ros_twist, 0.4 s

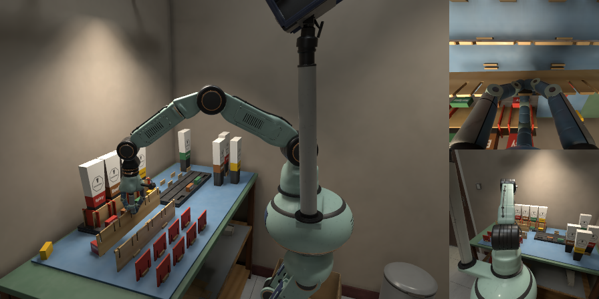R 564 245 125, 0 0 -100, 50 87 0, 0, tips 0 -5 146, 5 3 146, -10 7 146. Base. Camera -99 1122 693, 31 -91 -29, -95 -32 1

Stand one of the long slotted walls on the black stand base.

twist: {linear: {x: 0.001, y: -0.008, z: 0.004}, angular: {x: 0.00, y: 0.00, z: 0.00}}
gripper: {position: 0.025}
thumb: {thumb_x: 0.000, thumb_y: 0.000, thumb_z: 0.000}
index: {index_x: 0.000, index_y: 0.000, index_z: 0.000}
middle: {middle_x: 0.000, middle_y: 0.000, middle_z: 0.000}
cmd_vel: {linear: {x: 0.000, y: 0.000}, angular: {z: 0.000}}
